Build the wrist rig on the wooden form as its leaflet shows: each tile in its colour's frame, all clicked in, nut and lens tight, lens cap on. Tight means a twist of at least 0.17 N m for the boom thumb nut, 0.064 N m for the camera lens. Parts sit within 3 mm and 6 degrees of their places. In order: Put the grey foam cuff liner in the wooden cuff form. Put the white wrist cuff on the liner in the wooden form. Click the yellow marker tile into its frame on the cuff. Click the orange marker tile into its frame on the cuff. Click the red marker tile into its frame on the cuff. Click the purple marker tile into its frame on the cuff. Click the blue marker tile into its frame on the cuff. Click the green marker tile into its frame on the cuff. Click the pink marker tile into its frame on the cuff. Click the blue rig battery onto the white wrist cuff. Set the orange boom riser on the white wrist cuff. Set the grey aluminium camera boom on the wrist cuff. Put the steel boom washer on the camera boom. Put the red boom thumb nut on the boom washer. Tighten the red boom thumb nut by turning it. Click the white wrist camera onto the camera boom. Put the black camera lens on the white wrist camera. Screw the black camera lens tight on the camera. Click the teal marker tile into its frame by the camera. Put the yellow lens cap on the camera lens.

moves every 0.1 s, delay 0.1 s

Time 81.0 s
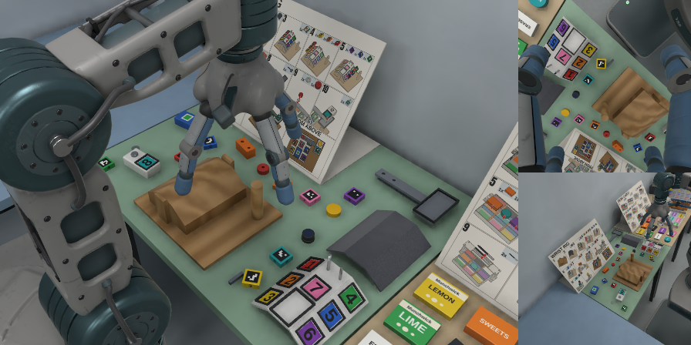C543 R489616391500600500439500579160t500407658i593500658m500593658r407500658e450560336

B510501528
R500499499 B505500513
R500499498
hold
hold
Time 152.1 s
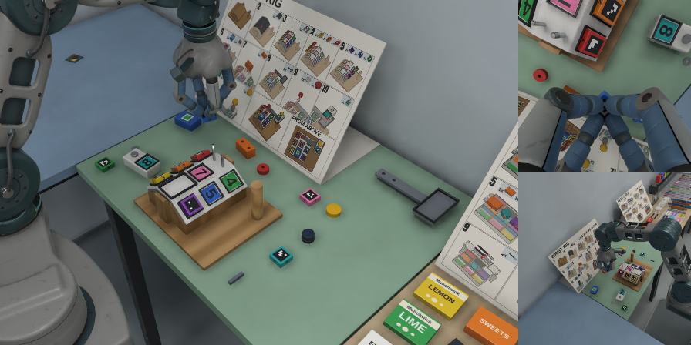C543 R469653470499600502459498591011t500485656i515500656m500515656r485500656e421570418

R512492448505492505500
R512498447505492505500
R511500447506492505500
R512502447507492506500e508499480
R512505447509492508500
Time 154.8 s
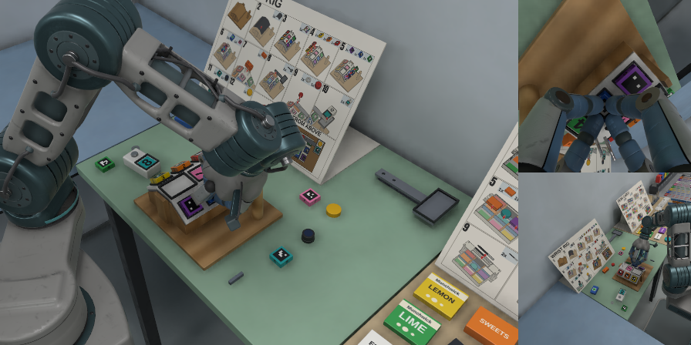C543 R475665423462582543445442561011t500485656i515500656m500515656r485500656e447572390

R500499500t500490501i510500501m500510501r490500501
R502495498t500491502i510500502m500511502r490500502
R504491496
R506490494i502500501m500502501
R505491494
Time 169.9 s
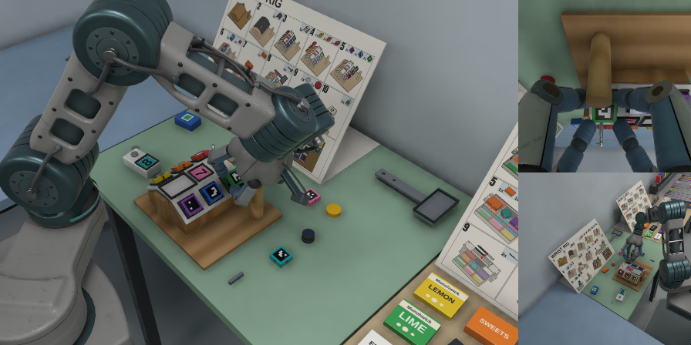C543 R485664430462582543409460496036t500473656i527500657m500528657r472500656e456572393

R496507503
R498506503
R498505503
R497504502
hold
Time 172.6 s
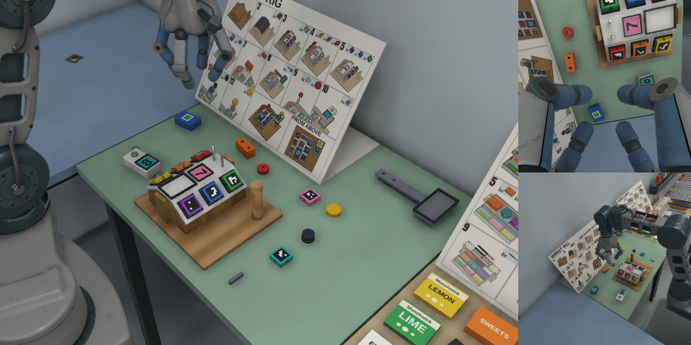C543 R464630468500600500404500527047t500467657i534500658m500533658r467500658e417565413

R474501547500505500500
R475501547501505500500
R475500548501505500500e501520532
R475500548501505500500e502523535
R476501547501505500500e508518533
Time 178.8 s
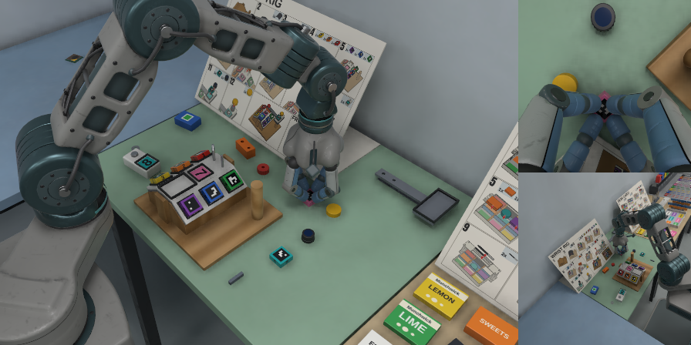C543 R519679435500600500438500578021t500479656i518500656m500519655r482500656e462576413

hold
hold
hold
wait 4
R500494500
R501487500
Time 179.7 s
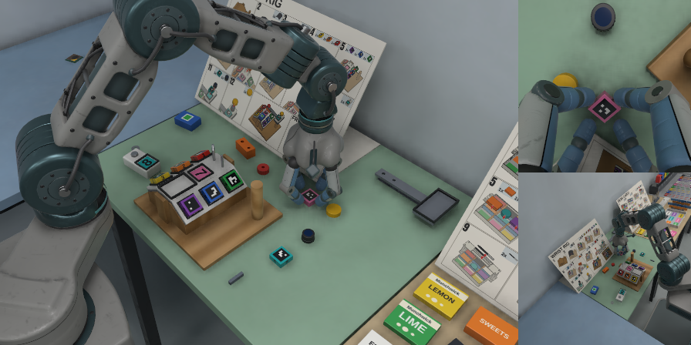C543 R519679435500600500438500578038t500472658i528500658m500529657r472500658e462576413

R501484500
R501485500
R501491501
R500496501
hold
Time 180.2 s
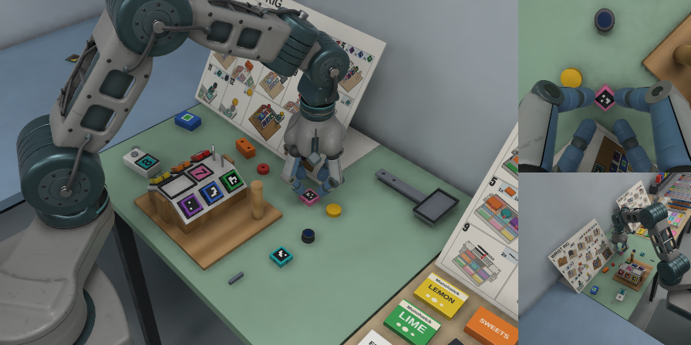C543 R519672435500600500438500578038t500472658i528500658m500529657r472500658e460574412

hold
R499509499501500499500
R499516498
R499517499
R500514500
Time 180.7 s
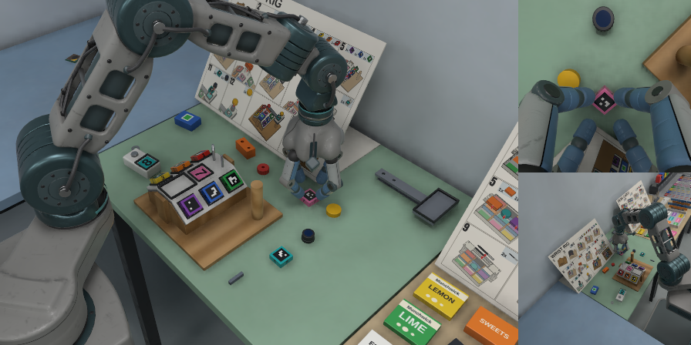C543 R519675435500600500438500578038t500472658i528500658m500529657r472500658e460574412

R500508500
hold
hold
Rt500507500i494500500m500494500r506500500
Rt500513500i488500500m500488500r512500500
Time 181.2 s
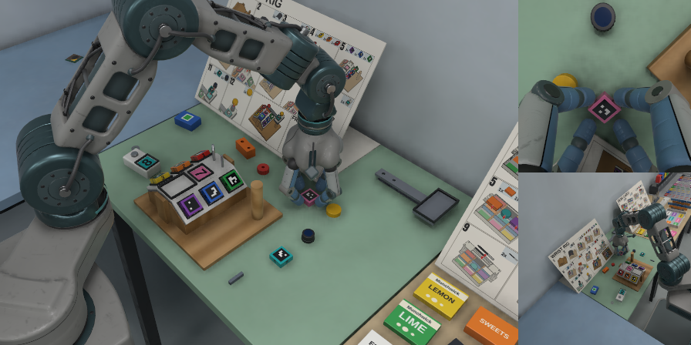C543 R519679435501600500438500579038t500472658i528500658m500528657r472500658e462576412

Rt500513500i487500500m500488500r512500500
Rt500506500i494500500m500493500r506500500
Rt500503498i497500498m500497498r503500498
Rt500506496i492500495m500492495r508500495
Ri491500495m500491495
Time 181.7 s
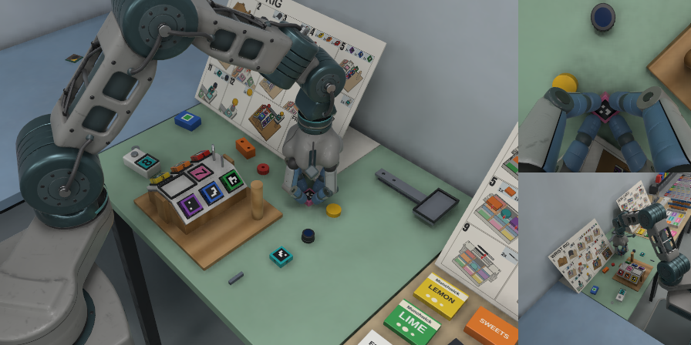C543 R519679435501600500438500579021t500482658i520500658m500521658r480500658e462575412

Rt500506497i491500496r508500496
Rm500494498r506500498
Rt500504498i493500497m500493497r507500497
Rt500505498i492500496m500492496r508500496
Ri491500496m500491496r509500496
R500501500
R500500500
R500499500
R500496500
R500485500500502500500
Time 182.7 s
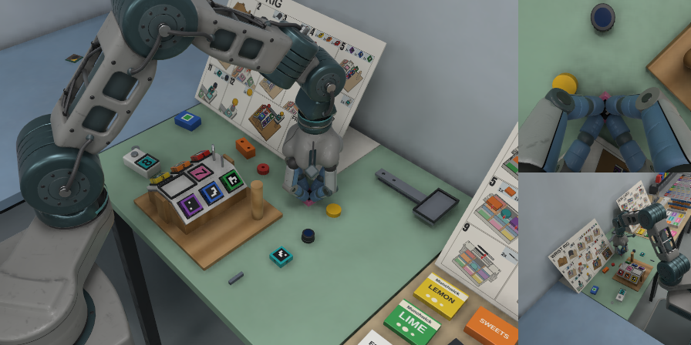C543 R519678435500600500438500578011t500486656i515500656m500516656r485500656e461575412

R498472499500506500500
R493460498500517500500
R486453497500528501500
R474457495500536501500
R462467493500541501500
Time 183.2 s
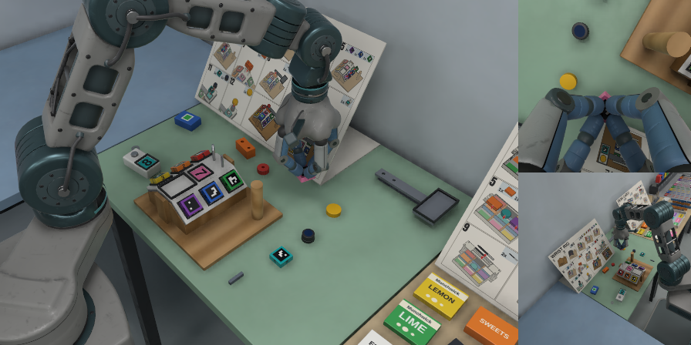C543 R515660434501600501465500594011t500486656i515500656m500516656r485500656e453569409

R452480492500540501500
R446492491499538501500
R445498494499537501500
R444500499500536501500
R445501507500535501500
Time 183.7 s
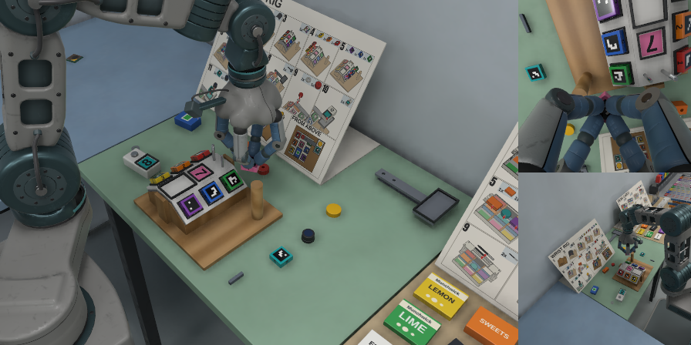C543 R488652431501600500536499593011t500486656i515500656m500516656r485500656e428562404

R449502513500533501500
R462507512499525501500
R476511508500516501500
R489509504500508501500
hold
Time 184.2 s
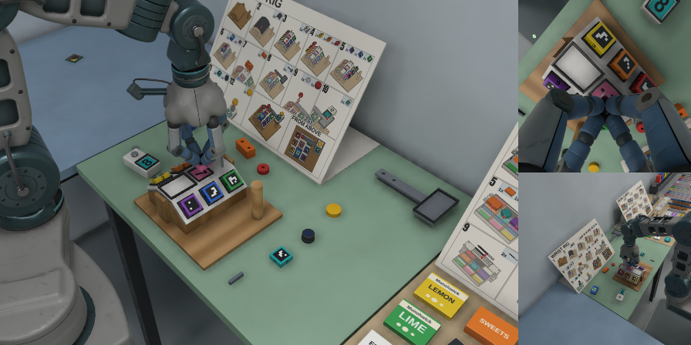C543 R467656436501600500574500567011t500486656i515500656m500516656r485500656e412561400

hold
hold
R500506501
R499512501501499501500
R499512500
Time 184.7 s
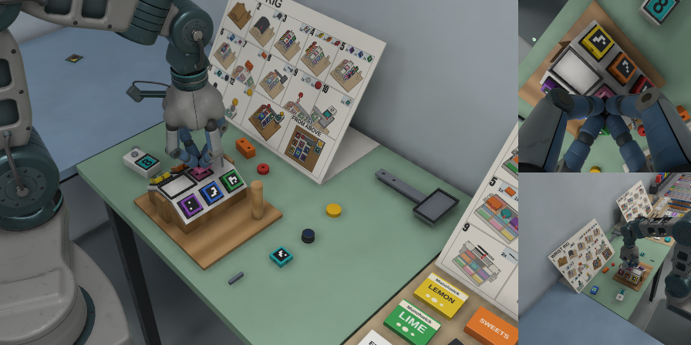C543 R467658436500600500574500567011t500486656i515500656m500516656r485500656e412561401

R500508499500500500500
R500507499
R500507500
R500506501
hold
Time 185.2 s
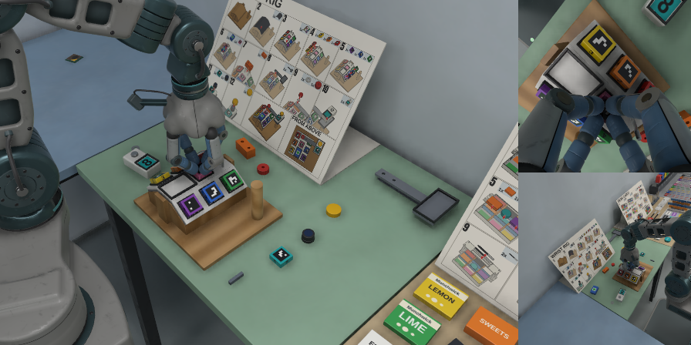C543 R467661436500600500574500567011t500486656i515500656m500516656r485500656e414561402

hold
R500503501t500504498i493500496m500493496r507500496
R500501500t500498500i500500499m500499499r500500499
R499500500t500491501i507500501m500506501r493500501
R499499500t500489502i510500502m500509502r490500502
R500492500t500490502m500510502r490500502
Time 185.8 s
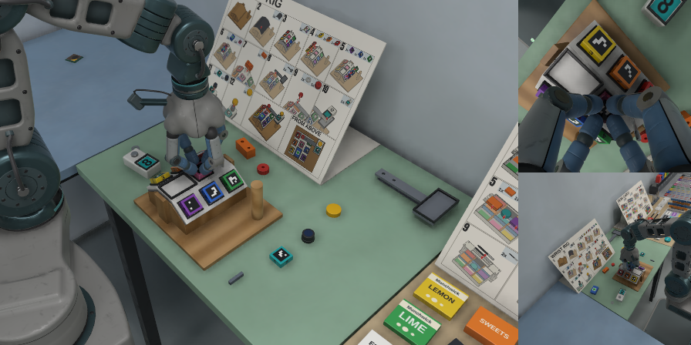C543 R467661436500600500574500567018t500481657i518500656m500518656r482500656e414561402

R501485500t500496501r494500501
R500482500t500499500i502500500m500502500r498500500
R500483500
R500489500
hold
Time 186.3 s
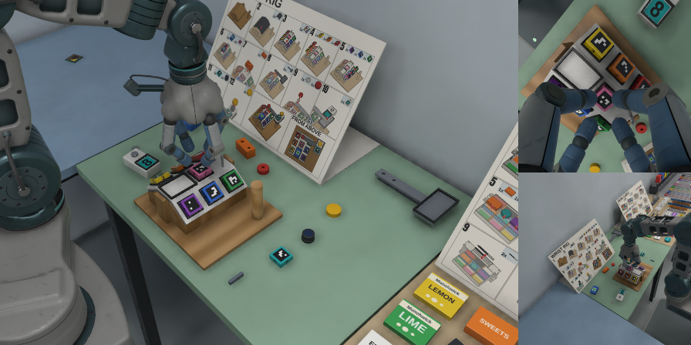C543 R467653436500600500574500567032t500475658i525500658m500525657r475500657e411560400

hold
hold
R494500511500496500500t500488500i512500500m500511500r488500500
R487500523500490500500t500482500i519500500m500518500r482500500
R481500533500485500500e497503510
R479500540500483500500r490500500
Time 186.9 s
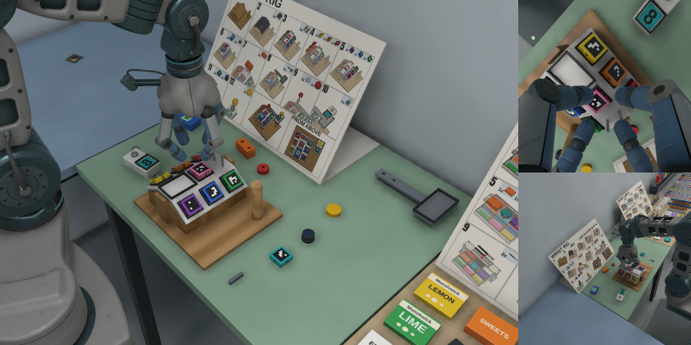C543 R464653441500600500569500572050t500465658i534500658m500533658r466500658e411561401

R479500544500482500500
R483501546501481500500t500499500i501500500
R488501547501481500500
R491500548501480500500
R496500550501481500500
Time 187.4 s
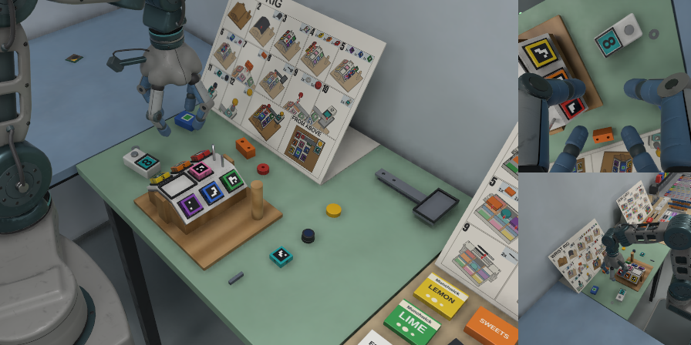C543 R455653462500600499544501590067t500457658i543500658m500543657r457500658e413563411

R499502549501481500500
R501506548501480500500
R501512546501479500500
R501525536501480500500
R501535523501482500500
